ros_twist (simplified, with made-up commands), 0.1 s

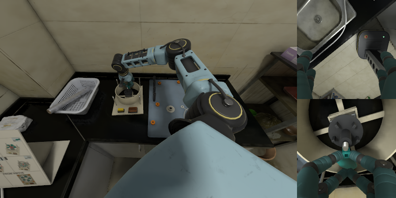R 572 -367 93, 15 -26 -95, 87 50 0, 6, tips 18 -11 130, 19 11 130, -19 6 131, -19 -3 131. L 231 392 330, 0 0 -100, 0 -100 0, 112, tips 19 66 131, 19 -66 131, -19 -66 131, -19 66 131. Base. Head -48 51. Camera 103 -56 599, 42 -46 -78, -74 -67 0

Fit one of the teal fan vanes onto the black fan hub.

right_twist: {linear: {x: -0.004, y: 0.003, z: -0.028}, angular: {x: 0.00, y: 0.00, z: 0.00}}
right_gripper: {position: 0.000}
right_thumb: {thumb_x: 0.000, thumb_y: 0.000, thumb_z: 0.000}
right_index: {index_x: 0.000, index_y: 0.000, index_z: 0.000}
right_middle: {middle_x: 0.000, middle_y: 0.000, middle_z: 0.000}
right_ring: {ring_x: 0.000, ring_y: 0.000, ring_z: 0.000}
left_twist: {linear: {x: 0.000, y: 0.000, z: 0.000}, angular: {x: 0.00, y: 0.00, z: 0.00}}
left_gripper: {position: 0.112}
left_thumb: {thumb_x: 0.000, thumb_y: 0.000, thumb_z: 0.000}
left_index: {index_x: 0.000, index_y: 0.000, index_z: 0.000}
left_middle: {middle_x: 0.000, middle_y: 0.000, middle_z: 0.000}
left_ring: {ring_x: 0.000, ring_y: 0.000, ring_z: 0.000}
cmd_vel: {linear: {x: 0.000, y: 0.000}, angular: {z: 0.00}}
head: {pan: 0.00, tilt: 0.00}
